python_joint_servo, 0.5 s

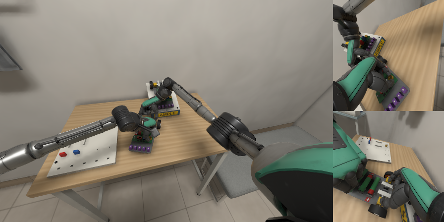R joints 60 24 -36 55 82 -83 -41, 582 -150 901, -29 17 -94, 51 86 0, 36, tips 16 11 124, 15 82 125, 6 43 75, -10 40 66, -21 39 59. L joints 79 18 -89 95 55 -55 32, 464 -122 902, 1 0 -100, -62 78 0, 4, tips 17 -34 124, 16 -61 125, 6 -44 68, -10 -40 60, -21 -39 54. Torso joints 280. Base. Head -24 34. Camera 118 -36 1345, 70 -34 -63, -41 -91 4
right.servo_j([1.041, 0.427, -0.627, 0.956, 1.428, -1.455, -0.718])
right.gripper.move(0.036)
right.move_thumb(0.016, 0.011, 0.124)
right.move_index(0.015, 0.082, 0.125)
right.move_middle(0.006, 0.043, 0.075)
right.move_ring(-0.010, 0.040, 0.066)
right.move_little(-0.021, 0.039, 0.059)
left.servo_j([1.371, 0.306, -1.549, 1.652, 0.962, -0.961, 0.558])
left.gripper.move(0.004)
left.move_thumb(0.017, -0.034, 0.124)
left.move_index(0.016, -0.061, 0.125)
left.move_middle(0.006, -0.044, 0.068)
left.move_ring(-0.010, -0.040, 0.060)
left.move_little(-0.021, -0.039, 0.054)
torso.move(0.280)
base.move(0.000, 0.000, 0.000)
head.move(-0.419, 0.602)

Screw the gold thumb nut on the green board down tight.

right.servo_j([1.027, 0.425, -0.625, 0.947, 1.431, -1.444, -0.733])
right.gripper.move(0.033)
right.move_thumb(0.014, 0.015, 0.124)
right.move_index(0.015, 0.083, 0.126)
right.move_ring(-0.010, 0.041, 0.066)
left.servo_j([1.375, 0.276, -1.505, 1.431, 1.558, -0.908, -0.425])
left.gripper.move(0.000)
left.move_index(0.016, -0.060, 0.125)
left.move_middle(0.006, -0.044, 0.067)
left.move_little(-0.021, -0.040, 0.054)
head.move(-0.417, 0.601)
